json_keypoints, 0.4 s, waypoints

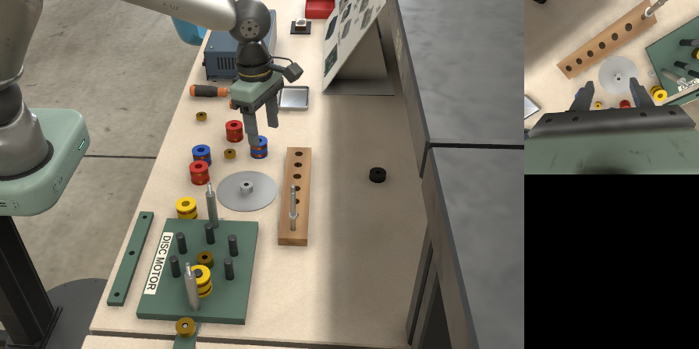R 617 -51 162, 8 -4 -100, -45 -89 0, 60. Camera 726 -932 782, -10 76 -64, 99 10 -4
{"arm": {"points": [607.4, -46.7, 281.9, 634.9, -15.4, 162.4, 599.0, -87.2, 162.3]}}

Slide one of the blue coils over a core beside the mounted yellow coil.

{"arm": {"points": [593.3, 48.2, 282.3, 612.5, 84.4, 162.5, 582.0, 10.2, 162.1]}}
